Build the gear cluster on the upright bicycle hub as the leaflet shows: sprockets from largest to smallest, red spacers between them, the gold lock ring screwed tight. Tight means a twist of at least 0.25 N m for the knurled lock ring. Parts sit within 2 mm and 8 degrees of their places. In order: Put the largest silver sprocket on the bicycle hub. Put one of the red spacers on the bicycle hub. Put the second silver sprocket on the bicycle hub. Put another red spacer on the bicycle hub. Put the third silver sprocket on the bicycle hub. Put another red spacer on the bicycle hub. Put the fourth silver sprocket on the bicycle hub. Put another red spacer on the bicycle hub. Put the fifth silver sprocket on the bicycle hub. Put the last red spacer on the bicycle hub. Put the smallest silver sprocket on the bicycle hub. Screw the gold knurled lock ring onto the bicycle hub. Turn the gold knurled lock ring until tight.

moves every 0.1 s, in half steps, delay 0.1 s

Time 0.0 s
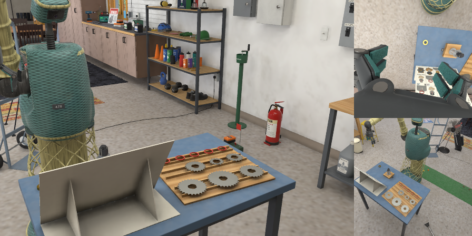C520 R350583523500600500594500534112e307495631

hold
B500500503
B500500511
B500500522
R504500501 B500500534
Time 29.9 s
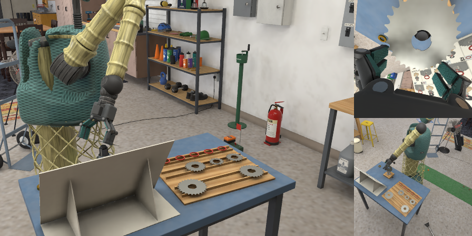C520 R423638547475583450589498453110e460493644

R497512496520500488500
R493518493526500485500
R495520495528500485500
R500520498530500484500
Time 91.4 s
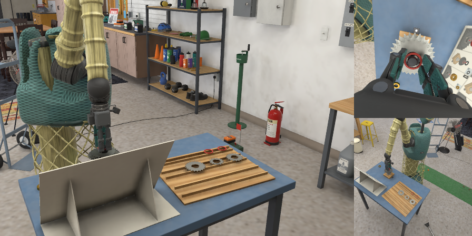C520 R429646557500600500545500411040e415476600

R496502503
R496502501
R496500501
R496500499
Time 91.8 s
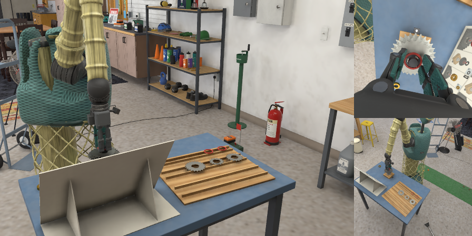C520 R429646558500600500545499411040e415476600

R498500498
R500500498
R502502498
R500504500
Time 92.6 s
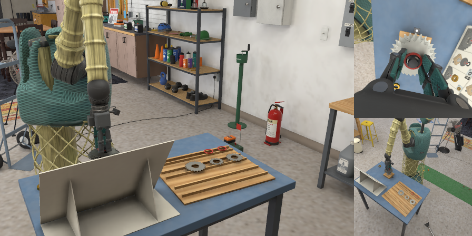C520 R429648558500600500545500411040e415477598

R500508500
R498508500
R498506500
hold
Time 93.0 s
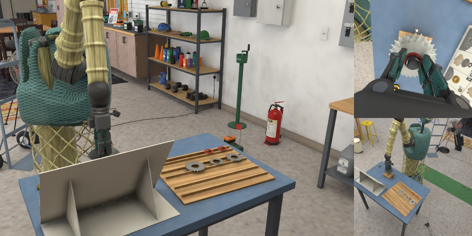C520 R429650557500600500545500411040e416479596

hold
R500500500
hold
hold
hold
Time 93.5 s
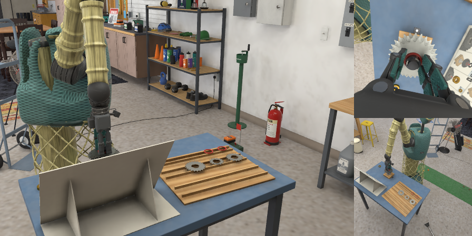C520 R429650557500600500545500411040e416479596

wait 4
R500500500500500500515
hold
hold
R498502502
R498500502
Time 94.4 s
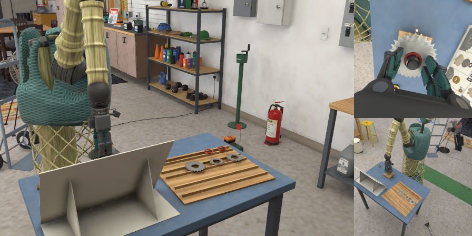C520 R429650557500600500545500411055e416479596

hold
R500494502500500500540
R500474502500500500540
R507454503500500500538
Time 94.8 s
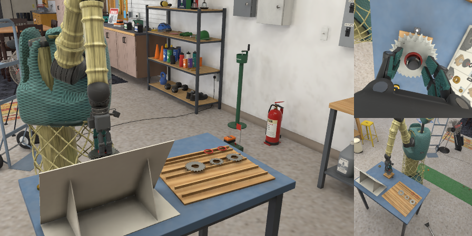C520 R428650557500600500545500411067e416478596

R536446508
R569454511
R598482514500498500500
R617508517500496500500
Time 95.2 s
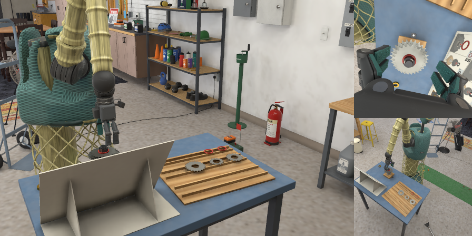C520 R436639559500600500545500411105e418474610

R623524516500496500500
R623530518500496500500e575538508
R622534520500496498500e572542503
R619538518502496498500
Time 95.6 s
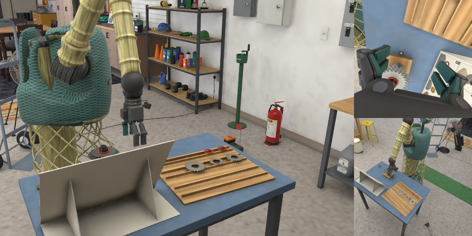C520 R463643562499600500548500412105e436481616

R617544519502496498500
R617548517500496498500
R617550517499496496500
R613552518499496496500
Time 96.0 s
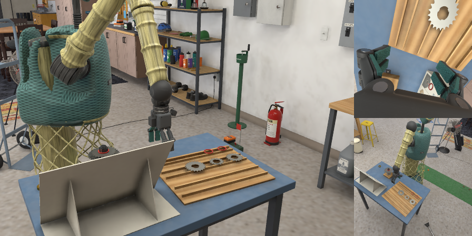C520 R489653566498600500550501413105e454493620

R608556514500496498500
R600558514
R582554513
R556546508
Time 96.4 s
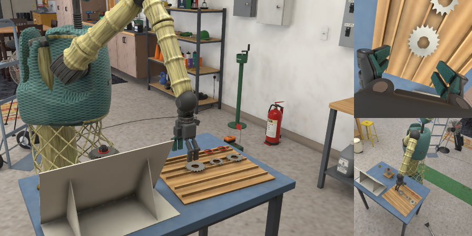C520 R513665570498600500552501415105e470508623

R531534504499498496500
R512522500
R504510499
R502504500
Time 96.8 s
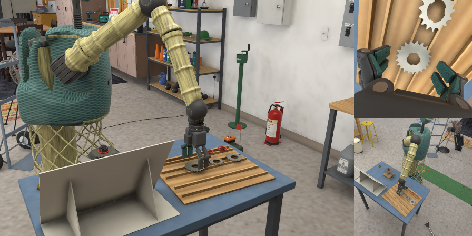C520 R521673571499600500553500415105e476516622

R500502500
hold
hold
hold
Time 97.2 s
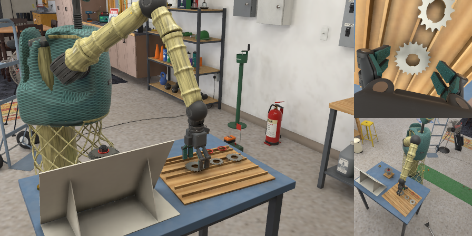C520 R521674571500600500553500415105e476516622

R500506502
R498512502
R498512502502500500500
R500510502
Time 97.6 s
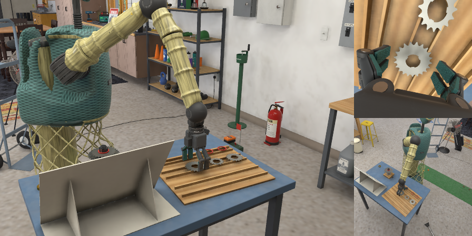C520 R521676571500600500553500415105e477517621

R500506500
R500504500
hold
hold
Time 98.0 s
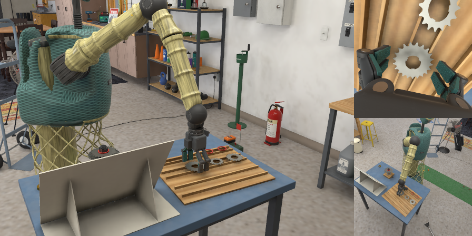C520 R521677571500600501553500415105e477518620

R500498500500500500471
hold
hold
hold
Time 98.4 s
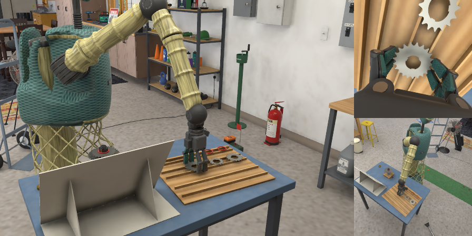C520 R521677571500600501553500415085e477518620

hold
hold
R494480501
R486458499
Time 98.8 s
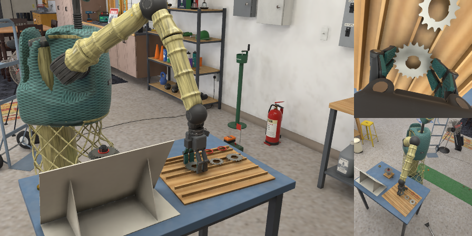C520 R521677571500600501553501415085e477518620

R461442497500498500500
R436434494500496500500e448436495
R414434488500494502500e435430488
R399440484500492502500
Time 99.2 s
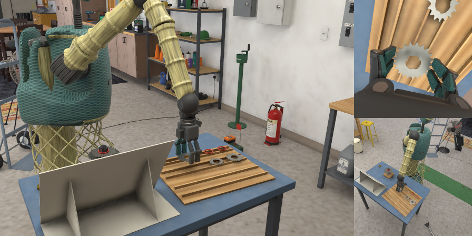C520 R511664570501600500555500416085e469507620

R391446484500490502500
R387450482500488502500
R385454483498488502500
R383458483498488502500
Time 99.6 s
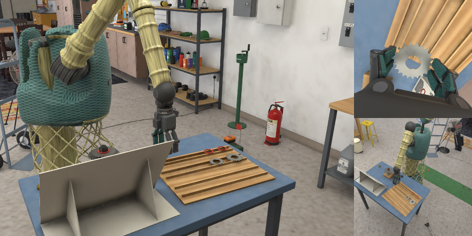C520 R487652566501600500562500421085e452492615

R381462484500488502500
R381466484500490502500
R381470482500490502500
R381474482498490502500e419466481
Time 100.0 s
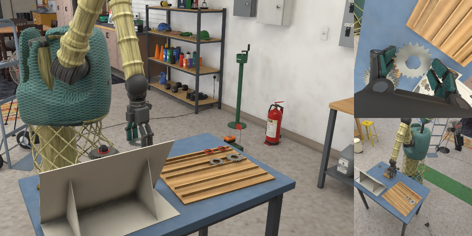C520 R461644563501600500568500427085e432481610

R381482484499492504500e423472478
R387490484501494504500e433480480
R408504487500496502500
R431512490
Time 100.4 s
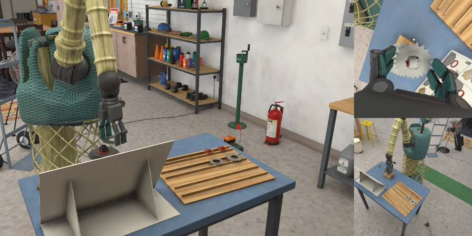C520 R436641559501600501572500431085e413474604

R458516494
R481516497
R494510499
R498506500
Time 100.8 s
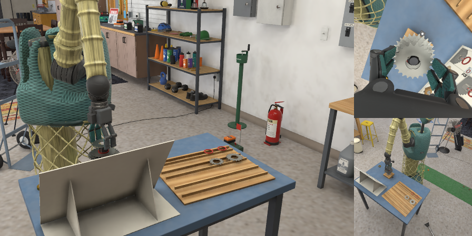C520 R428644558500600501573500431085e409475599

R500502500
hold
hold
hold
R500502500
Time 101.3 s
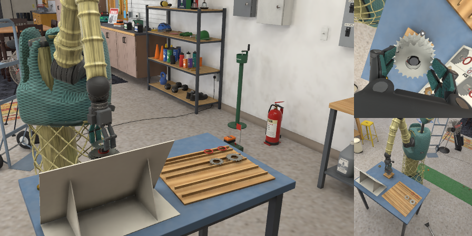C520 R428645558500600500572500431085e410475599

R502506498
R502508498498500500500
R500508500
R500508502
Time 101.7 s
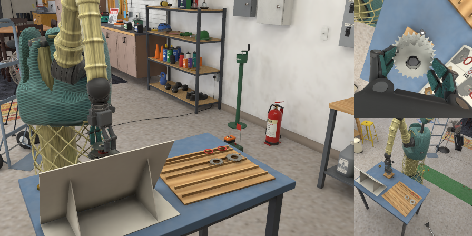C520 R429646557500600500573500431085e411476598

R502508500
R502508498
R502506502
R499504506
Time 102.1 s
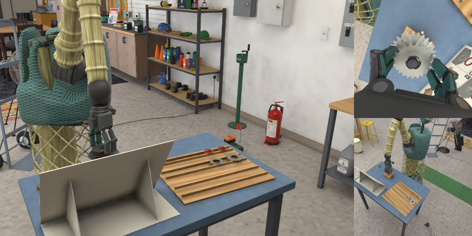C520 R429648557500600500573500431086e412477596

hold
R496502503
R496502499
R495502497
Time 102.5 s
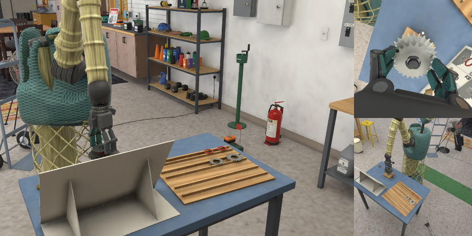C520 R429648558500600499573500431085e412477596

R497502496
R499500496
R502500498
R502502500
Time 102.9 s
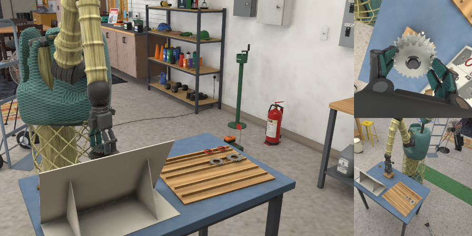C520 R429649557500600500573500431085e412478595

R500504500
R498506500
R498508500
R500510500
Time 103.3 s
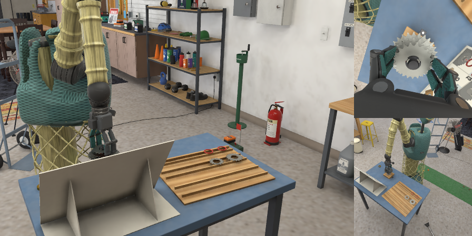C520 R429650557500600500572500431085e412478594

R500510500
R500506500
hold
hold
R500502500500500500514
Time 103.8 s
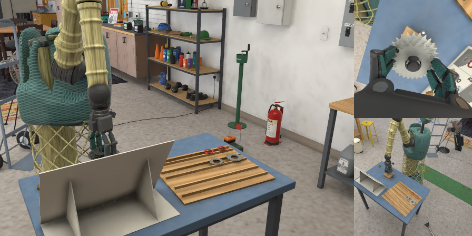C520 R429652557500600500572500431085e413479592

hold
hold
R498498502
hold
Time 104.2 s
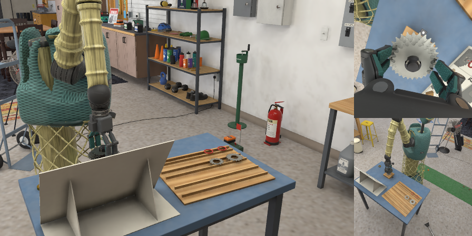C520 R429652557500600500572500431100e413480592

R500496502
R500486500
R500466500
R514446508500500500460
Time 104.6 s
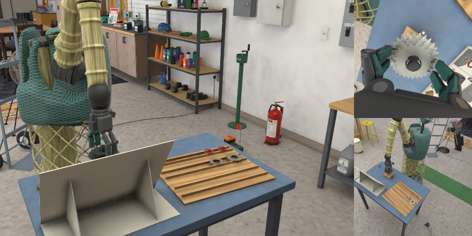C520 R428651557500600500572500431100e413479593

R537434522500502500460
R567444534500504500460
R596468545500506500471
R611490550500508500500
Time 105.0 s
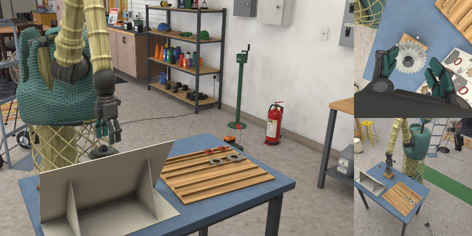C520 R436638561500600499572500430062e413472609

R613506552502510500500
R614514554502512500500e571522542
R614520554502514498500
R613524552502514498500
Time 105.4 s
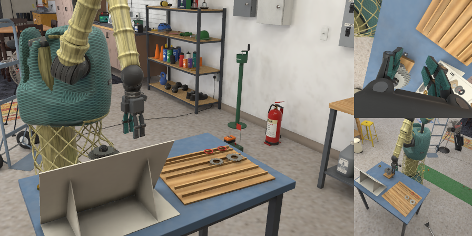C520 R461638573499600499566500425058e430476623

R613528552502512498500
R614532554500512498500
R612534552500514498500
R610538553502514498500
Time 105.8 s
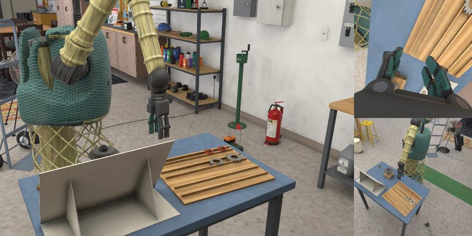C520 R486644584499600499558500419058e448484635

R609540551501512496500
R609544549502512498500
R607546549500512498500
R605548550500510498500
